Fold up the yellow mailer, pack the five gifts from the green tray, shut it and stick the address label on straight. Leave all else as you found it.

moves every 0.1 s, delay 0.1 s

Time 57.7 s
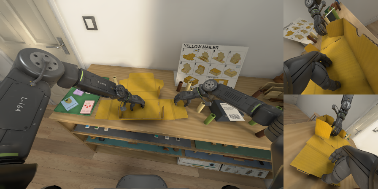C549 R563637345490599503403490521044t512509604i518566605m503566605r490567602l477568592e613576275 L496642341500600501406501466053t512494604i518427605m503429605r490426602l477426592e432545305 E500549

R486477500t502510500 Lm501488501
R481477501 Li500499500
R478480501t503513499 Lt495496500m501487501
R476482501t504515499
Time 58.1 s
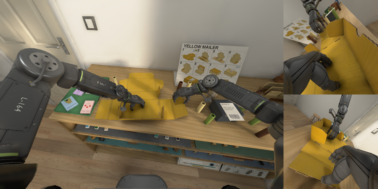C549 R558628345490599503403490521047t511506605i518566605m503566605r490567602l477568592e613573276 L496642341500600501406501466053t511493604i517427605m503428605r490426602l477426592e432545305 E500549

R485486500t504517499 Lt496497500
R500490500t504517499
R516497500t503516498e506495495
R529505501t501505499 Lt497497500
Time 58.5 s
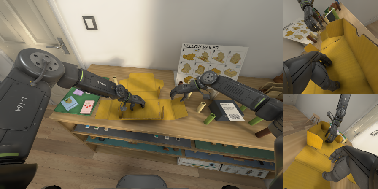C549 R557624345490599502403490521031t515522604i518566605m503566605r490567602l477568592e614571276 L496642341500600500406500466054t511493604i518427605m504425605r490426602l477426592e432545305 E500549

R533516501t498494501 Lt497498500m500490502
R531526501t498490501
R522527500t498492501 Lt497499500m500491502
R511517500 Lt498499500
